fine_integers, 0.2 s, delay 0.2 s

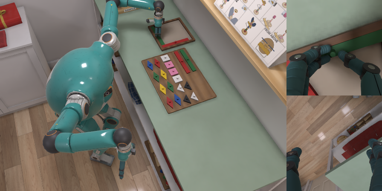R 407 -452 247, 0 0 -100, 0 100 0, 126, tips 0 -75 146, 12 74 147, -12 74 147. L 303 595 35, 0 0 -100, -24 97 0, 14, tips 0 16 145, 12 -15 147, -12 -15 147. Base. Camera 620 -884 1443, -16 54 -82, 96 26 -1
40710,-45208,24688,1,31414,-2,12610,0,-7488,14559,1152,7362,14674,-1151,7362,14674,30291,59519,3522,3865,-31148,53,1392,0,1620,14546,1152,-1480,14651,-1151,-1484,14650,0,0,0

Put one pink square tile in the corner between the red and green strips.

40711,-45211,24686,1,31413,0,12610,0,-7487,14560,1151,7360,14675,-1152,7360,14675,30807,58636,6600,2785,-31273,58,1445,0,1628,14541,1152,-1501,14647,-1151,-1505,14647,-1,1,-2
